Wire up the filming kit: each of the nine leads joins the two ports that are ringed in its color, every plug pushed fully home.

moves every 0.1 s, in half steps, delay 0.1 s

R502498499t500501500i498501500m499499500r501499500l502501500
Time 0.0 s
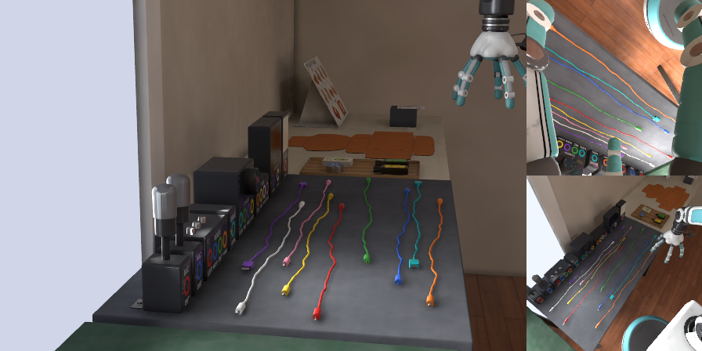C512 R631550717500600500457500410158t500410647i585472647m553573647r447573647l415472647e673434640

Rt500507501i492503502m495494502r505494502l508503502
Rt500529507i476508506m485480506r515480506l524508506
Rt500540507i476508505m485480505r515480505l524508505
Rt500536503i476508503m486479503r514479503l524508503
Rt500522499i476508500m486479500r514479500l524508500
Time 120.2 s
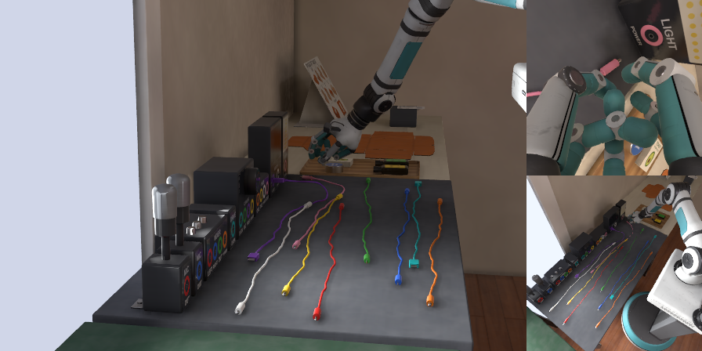C512 R542607823440574530522480595020t500485640i525492647m515521647r507490622l520506592e615483747

Rr498502507
Rt500497503r498502507
Rt500493506
Rt500494505
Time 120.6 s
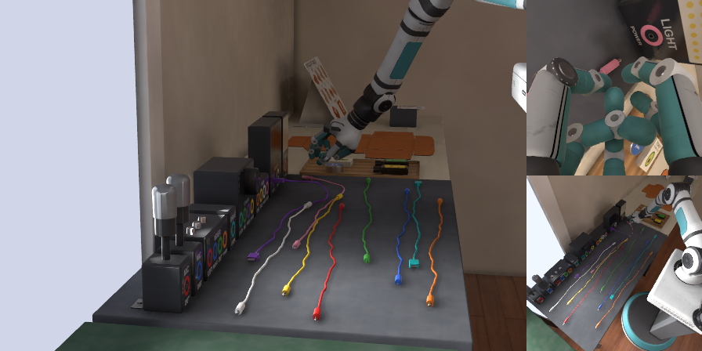C512 R542607823440574530522480595020t500481643i525492647m515521647r505493630l520506593e615483747

hold
hold
Rt500509500r504495491
Rt500523493r507491486
Rt500531481r507491486
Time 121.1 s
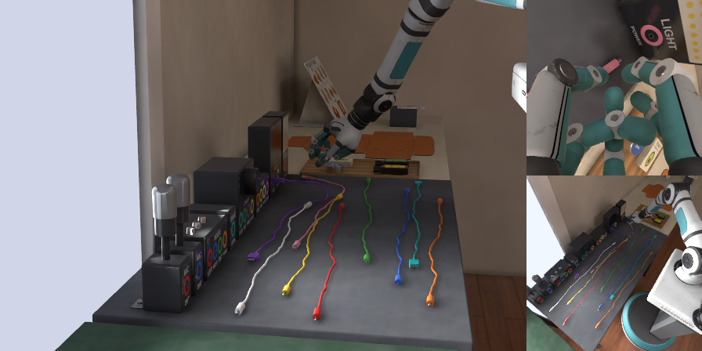C512 R542607823440574530522480595022t500481647i525492647m515521647r507490627l520506593e615483747

Rt500533471r505494487
Rt500529469r502495489
Rt500524472r500494490
Rt500522468r499493488
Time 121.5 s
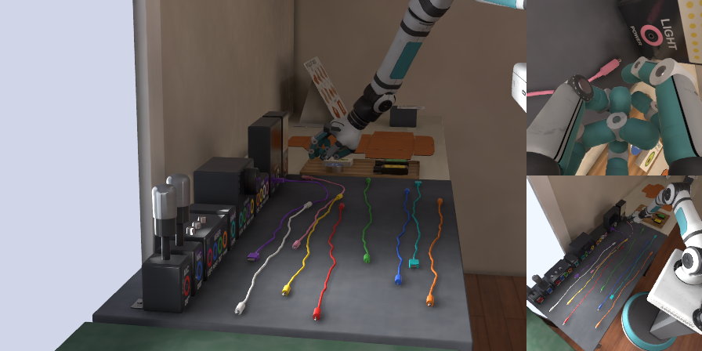C512 R542607823440574530522480595018t500506632i525492647m515521647r515489616l521507589e615483747

Rt500520470r499493488
Rt500519473r498494488
Rr498493488
Rr498493487
Rt500518473r499493486
R500500498t500518472r499492486
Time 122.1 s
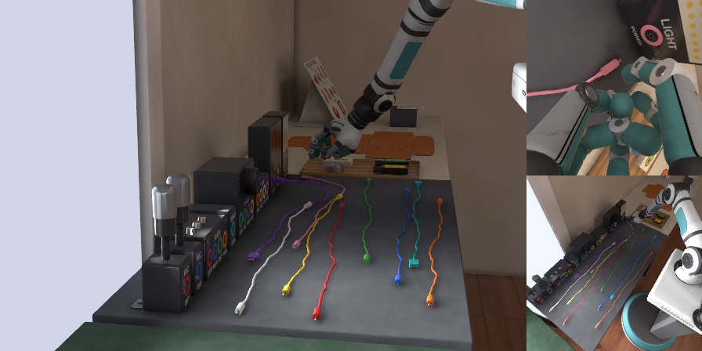C512 R542607823440574530522480595020t500511629i525492647m515521647r514490610l521508586e615483747

R498512500r499492485
R496528501t500517475
R494540503
R494542503r498493486
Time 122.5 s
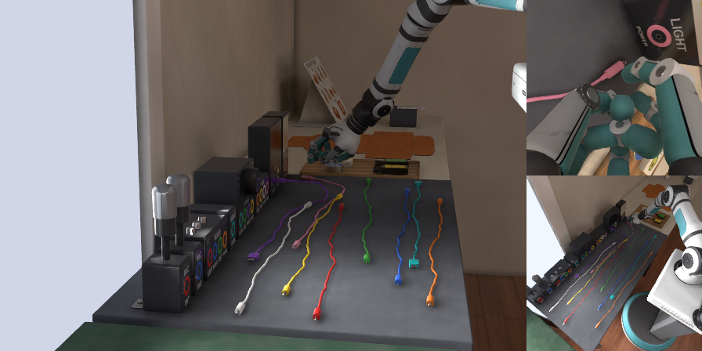C512 R541611823440575530522480595021t500511628i525492647m515521647r514490608l521508584e614486748

R496536501t500516475
R498528498t500516473r498493485
R500524498t500516473
R502520498t500516473r498492486
